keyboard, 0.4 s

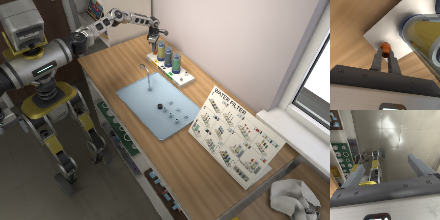R -608 813 582, 0 100 0, -67 0 -74, 110. L -74 1043 1524, 0 100 0, -25 0 -97, 16. Base. Camera 1111, 0 74 67, 100 0 0

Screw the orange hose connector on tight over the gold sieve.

L> d2 w2 e42 x9
